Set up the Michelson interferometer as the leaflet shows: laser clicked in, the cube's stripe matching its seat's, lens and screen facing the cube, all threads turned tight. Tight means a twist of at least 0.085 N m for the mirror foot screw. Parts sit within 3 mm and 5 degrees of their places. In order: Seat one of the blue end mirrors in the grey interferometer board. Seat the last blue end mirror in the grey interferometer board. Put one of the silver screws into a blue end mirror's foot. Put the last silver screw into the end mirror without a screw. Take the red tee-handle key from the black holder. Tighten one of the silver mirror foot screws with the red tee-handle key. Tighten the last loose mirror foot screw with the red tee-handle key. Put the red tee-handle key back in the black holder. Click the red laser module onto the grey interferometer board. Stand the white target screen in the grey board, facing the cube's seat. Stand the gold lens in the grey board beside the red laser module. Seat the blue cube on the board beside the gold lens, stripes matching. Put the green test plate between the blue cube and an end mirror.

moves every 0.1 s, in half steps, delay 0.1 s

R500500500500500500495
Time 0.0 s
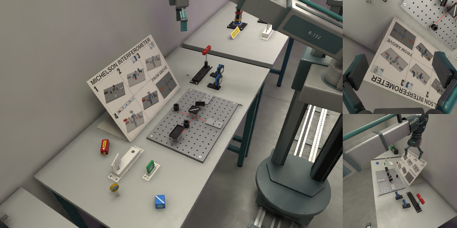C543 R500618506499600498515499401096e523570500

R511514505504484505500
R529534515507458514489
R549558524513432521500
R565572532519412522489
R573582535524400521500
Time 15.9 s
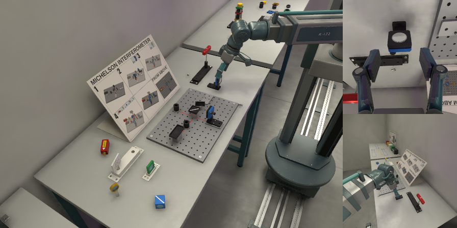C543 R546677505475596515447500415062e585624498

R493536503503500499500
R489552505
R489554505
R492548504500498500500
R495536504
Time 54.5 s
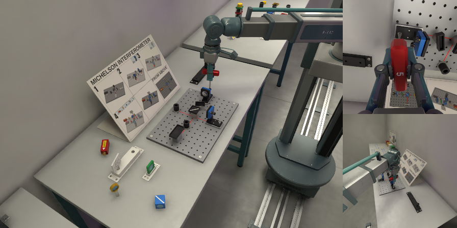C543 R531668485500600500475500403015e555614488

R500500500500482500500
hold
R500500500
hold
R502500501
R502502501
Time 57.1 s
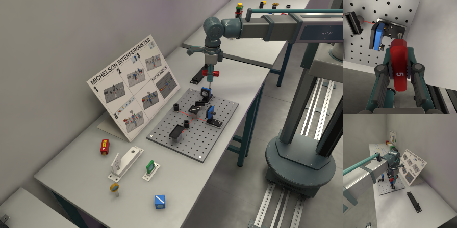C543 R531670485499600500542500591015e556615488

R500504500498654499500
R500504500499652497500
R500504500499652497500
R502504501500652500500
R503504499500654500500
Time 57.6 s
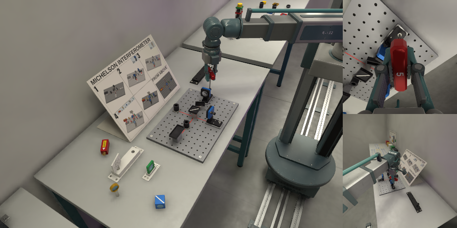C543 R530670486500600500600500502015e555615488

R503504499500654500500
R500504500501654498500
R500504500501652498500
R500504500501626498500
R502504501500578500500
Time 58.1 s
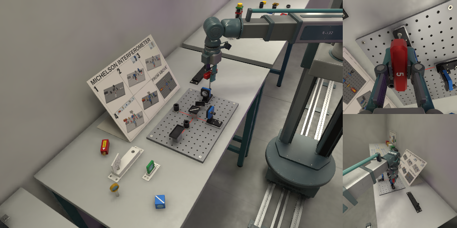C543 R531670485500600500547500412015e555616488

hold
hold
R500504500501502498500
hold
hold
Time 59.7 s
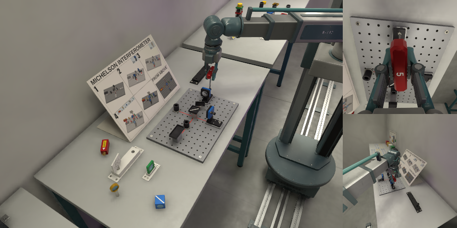C543 R531668485500600500598500482015e555614488

R498500499500350500500
R500500500500348500500
R500500500500348500500
R500500500500348500500
R500500500500350500500
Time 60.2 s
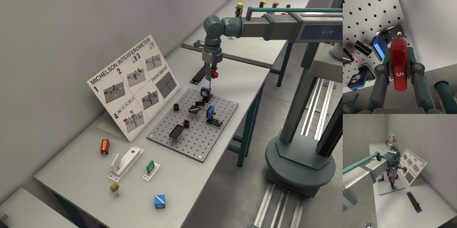C543 R531668485500600500568500573015e555614488

R500500500500350500500
R500500500500350500500
R500500500500348500500
R500500500500348500500
R501500498500348500500
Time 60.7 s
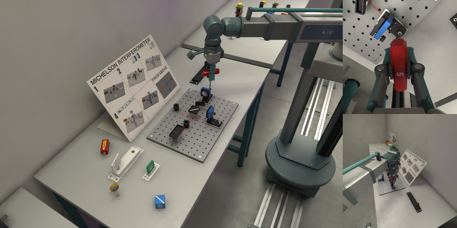C543 R531669485500600500465500594015e555614488

R501500498500350500500
R501500498500350500500
R500500500500350500500
R500500500500350500500
R502498501500348500500
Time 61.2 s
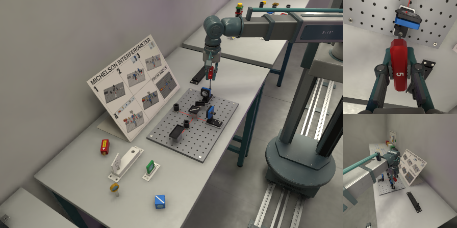C543 R531669485500600500401500510015e555614488

R502498501500348500500
R502498501500348500500
R499500502500350500500
R499500502500358500500
R500500500499398502500
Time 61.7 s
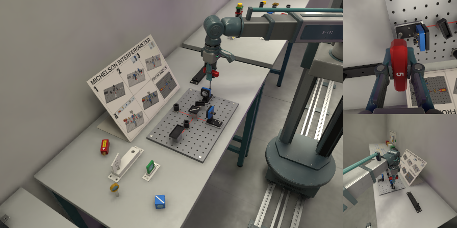C543 R531668485500600500447500415015e555614488

R500500500
R500500500500482500500
hold
hold
hold
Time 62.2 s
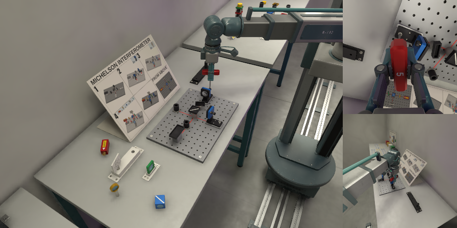C543 R531668485500600500489500401015e555614488

R500502500
R498504499
R498508499
R498512499500508500500
R500510500500548500500
R500508500500596500500
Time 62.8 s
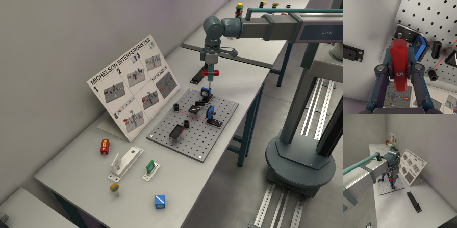C543 R531669485500600500488500401015e555615488

R500508500500634500500
R500508500500650500500
R500508500500654500500
R500508500500654500500
R500508500500654500500
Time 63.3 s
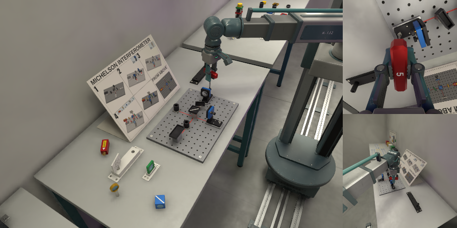C543 R531669485499600500416499446015e555615488

R502508501499654497500
R502508501499654497500
R502508501499652497500
R502508501501652498500
R502508501501654498500
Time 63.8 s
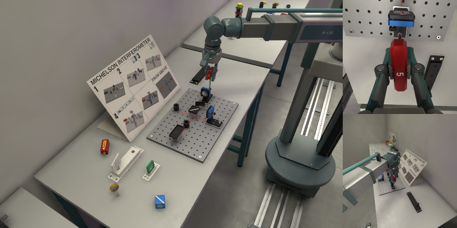C543 R530669485499600500414499552015e556615488

R502508501499654497500
R502508501499654497500
R503508499498654499500
R503508499501654498500
R501508498499654497500
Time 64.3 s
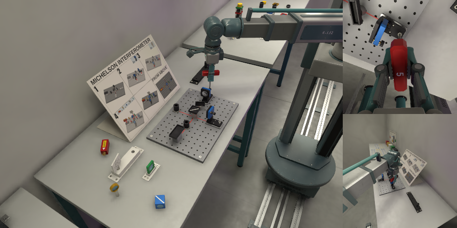C543 R530669485499600500509500600015e556615488

R501508498499654497500
R501508498498654499500
R501508498498654499500
R501508498498654499500
R500508500498654499500
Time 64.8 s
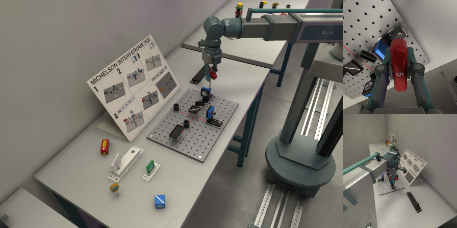C543 R531669485499600501597500524015e555615488

R500508500498654499500
R500508500498654499500
R501508498498654499500
R501508498500644500500
R501502498500604500500
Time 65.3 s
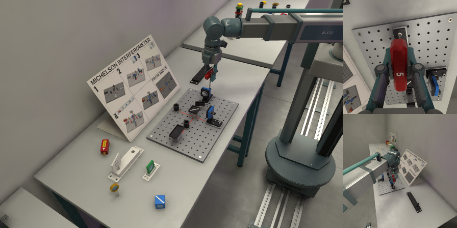C543 R531670485500600500572500431015e555615488

R500494500
R500492500498514499500
R500490500500486500500
R500496500500442500500
R500500500500398500500
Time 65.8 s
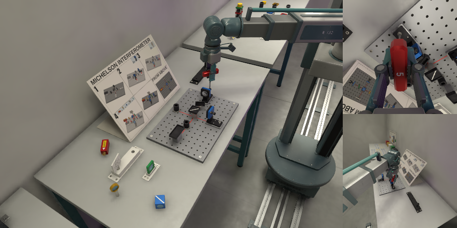C543 R531669485500600500537500407015e555614488

R500502500500366500500
R500502500500354500500
R500500500500350500500
R500500500500350500500
R500500500500350500500
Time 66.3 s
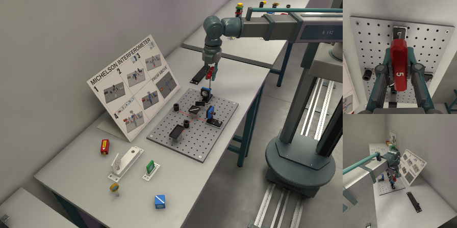C543 R531669485500600500598500482015e555614488

R500500500500350500500
R500500500500350500500
R500500500500348500500
R500500500500348500500
R500500500500348500500
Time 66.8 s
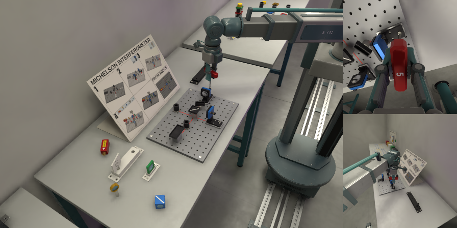C543 R531669485500600500569500573015e555614488

R500500500500350500500
R500500500500350500500
R500500500500350500500
R500500500500348500500
R500500500500348500500
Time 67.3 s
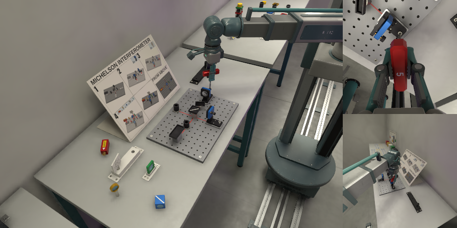C543 R531669485500600500455500589015e555614488

R500500500500350500500
R500500500500350500500
R500500500500350500500
R500500500500348500500
R500500500500348500500
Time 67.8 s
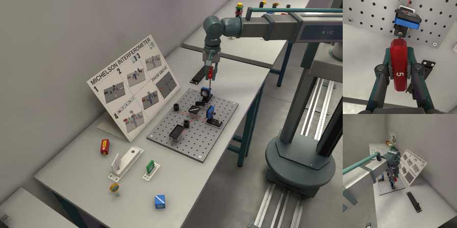C543 R531669485500600500401500510015e555615488

R500500500500348500500
R500500500499350502500
R500498500499350502500
R500498500500358500500
R500500500500398500500
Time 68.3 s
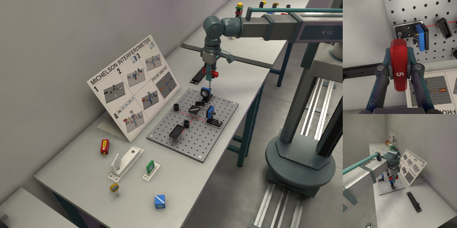C543 R531669485500600500447500415015e555615488

R500500500500446500500
hold
R500500500500496500500
R500500500
hold
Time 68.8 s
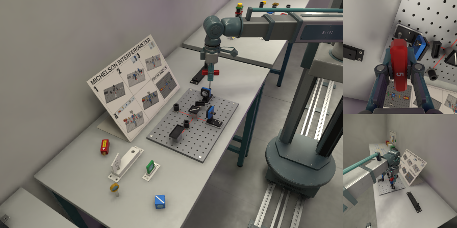C543 R531669485500600500489500401015e555614488

hold
R500502500
R500506500
R500512500
R500512500500526500500
R502508501500574500500
R502504501500618500500
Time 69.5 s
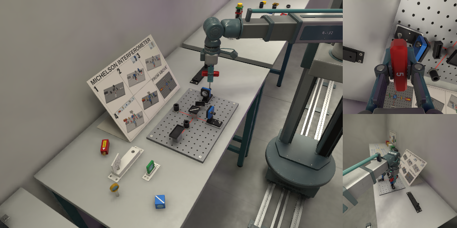C543 R531670485500600500482500402015e555616488

R502504501500642500500
R500504500501650498500
R500504500501654498500
R502504501501654498500
R502504501500654500500
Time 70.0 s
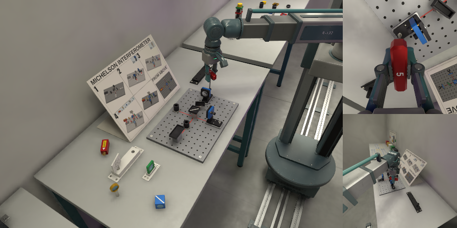C543 R531670485500600500406499466015e555616488

R503504499500652500500
R503504499499652497500
R503504499499654497500
R503504499499654497500
R503504499499654497500
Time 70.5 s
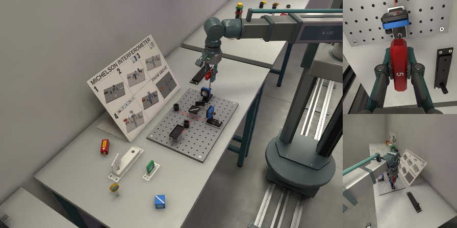C543 R531670485499600500428499570015e556616488

R503504499499652497500
R503504499498652499500
R503504499498654499500
R503504499498654499500
R501504498499654497500
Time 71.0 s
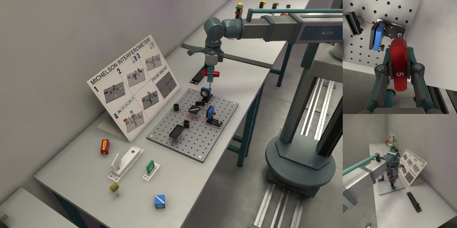C543 R531670485499600501532500595015e556616488

R501504498499652497500
R501504498498652499500
R503504499498652499500
R501504498498654499500
R501504498498654499500
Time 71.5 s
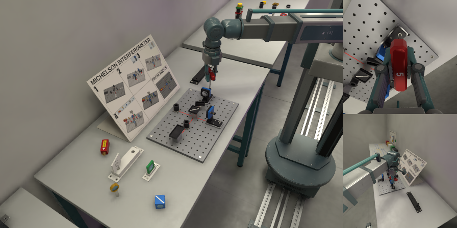C543 R531670485500600501600500502015e555616488

R501504498498654499500
R500504500498652499500
R500504500498652499500
R500500500498626499500
R501492498500580500500
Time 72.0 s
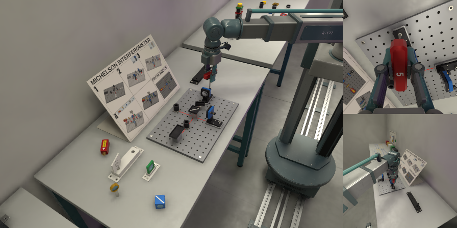C543 R531670485500600500548500412015e555616488

R501488498500532500500
R501486498500502500500
R500490500500464500500
R500498500500418500500
R500502500500378500500
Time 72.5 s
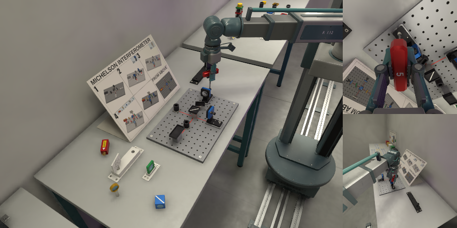C543 R531669485500600500545500411015e555614488

R500502500500358500500
R500500500500352500500
R500500500500350500500
R500500500500350500500
R500500500500350500500
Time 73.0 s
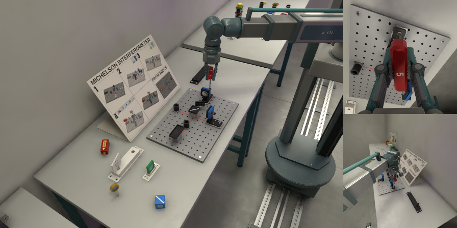C543 R531669485500600500600500493015e555615488

R500500500500350500500
R500500500500348500500
R502500501500348500500
R502500501500348500500
R500500500500350500500
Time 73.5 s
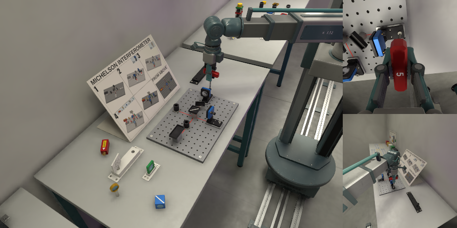C543 R531669485500600500551500586015e556615488

R500500500500350500500
R500500500500350500500
R500500500500350500500
R500500500500348500500
R500500500502348501500
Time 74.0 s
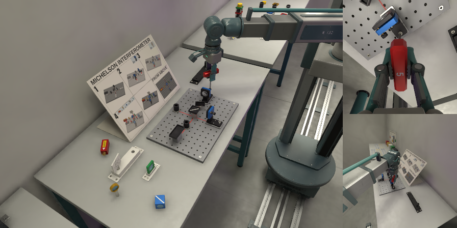C543 R531669485500600500446500584015e556615488

R500500500502348501500
R500498500500350500500
R500498500500350500500
R500500500500350500500
R500500500500348500500
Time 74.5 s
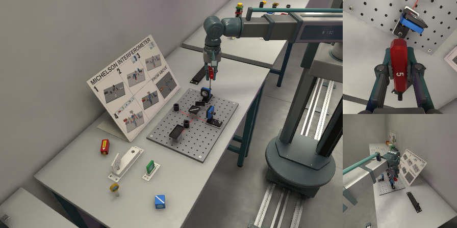C543 R531669485500600500403500477015e556615488

R500500500500348500500
R500500500500348500500
R500500500500350500500
R500500500500376500500
R500500500500424500500
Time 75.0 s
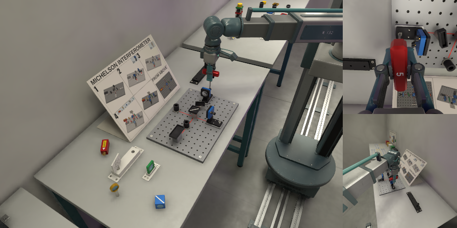C543 R531669485500600500466500406015e555615488

R500500500500466500500
hold
hold
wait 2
R498502499
R498508499
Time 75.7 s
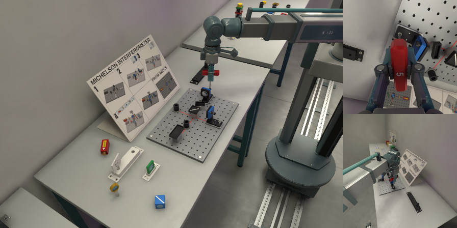C543 R531669485500600500489500401015e555615488

R500512500500506500500
R500510500500540500500
R500508500500578500500
R500508500500606500500
R500508500500616500500
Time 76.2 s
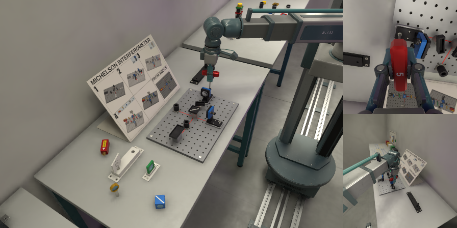C543 R531670485500600500463500407015e555615488

R500508500500620500500
R500508500500620500500
R499508502498622499500
R499508502498618499500
R500508500500604500500
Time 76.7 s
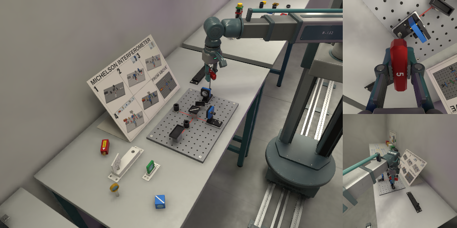C543 R531670485499600500405499468015e555615488

R500508500501588498500
R502508501501576498500
R502508501500572500500
R502508501500570500500
R502508501501570498500
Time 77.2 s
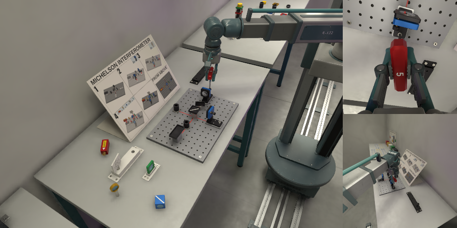C543 R531670485499600500404499529015e556615488

R500508500499568497500
R500508500499568497500
R502508501501568498500
R502508501501570498500
R502508501501570498500
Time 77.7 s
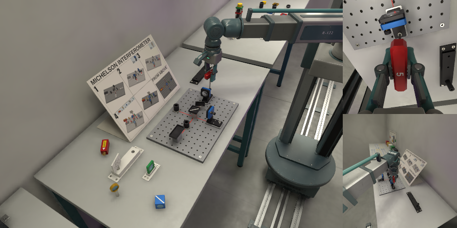C543 R531670485499600500434499575015e556616488

R502508501499570497500
R502508501499568497500
R502508501501568498500
R503508499501568498500
R503508499501570498500
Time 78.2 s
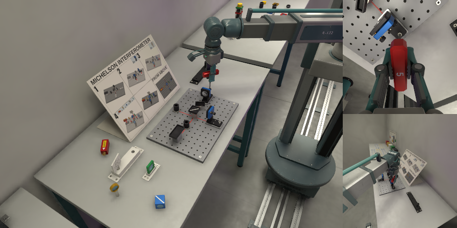C543 R531670485499600500478500598015e556616488

R502508501499570497500
R502508501499570497500
R502508501499568497500
R503508499501568498500
R503508499501568498500
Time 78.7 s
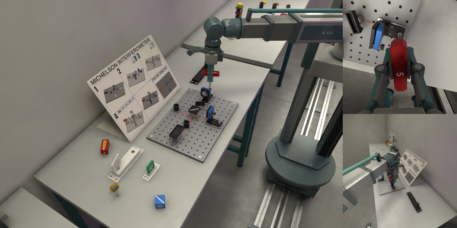C543 R530670485499600500523500597015e556616488

R503508499499570497500
R503508499498570499500
R501508498498570499500
R501508498499570497500
R501508498499568497500
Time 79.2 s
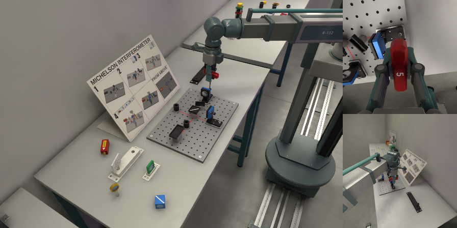C543 R531671485499600500571500571015e556616488

R500504500498568499500
R503504499498568499500
R501504498498570499500
R500500500500498500500
hold
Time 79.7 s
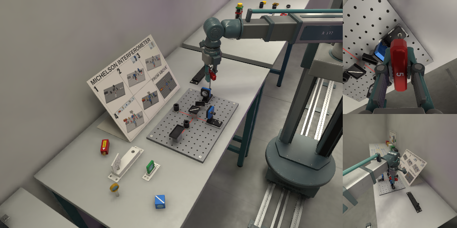C543 R531671485500600500594500534015e555616488

hold
hold
hold
R500502500500512500500
R501504498498524499500
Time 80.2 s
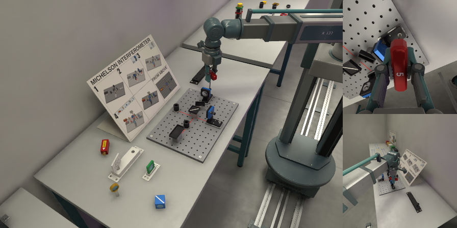C543 R531671485500600500588500548015e556616488

R501504498498534499500
R501504498498536499500
R501504498498526499500
hold
hold
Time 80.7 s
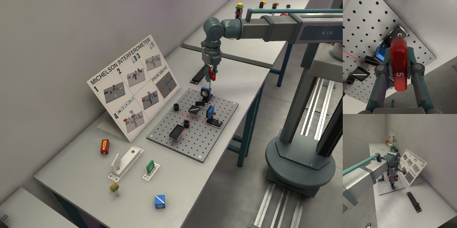C543 R531671485500600500596500529015e555616488

R501504498500504500500
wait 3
R501504498498496499500
R501498498498490499500
R501472498498488499500
R501442498
